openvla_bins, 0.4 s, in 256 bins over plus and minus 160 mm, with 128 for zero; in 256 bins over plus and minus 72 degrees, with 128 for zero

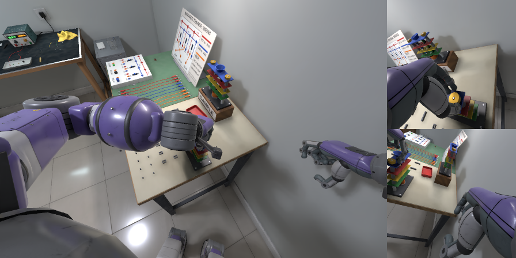R 320 109 416, -17 59 79, -16 -81 57, 30, tips 16 16 107, 16 78 108, 6 44 74, -10 40 66. L 32 43 500, 1 58 81, -42 74 -52, 26, tips 15 -26 124, 24 -67 125, 6 -67 125, -10 -40 65. Base. Camera 605, 0 -58 -82

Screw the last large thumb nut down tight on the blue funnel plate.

128 128 128 128 128 128 80 128 128 128 128 128 128 128 128 128 128 128 128 128 129 128 128 128 128 70 128 128 128 128 128 128 128 128 128 128 128 129 128 128 128
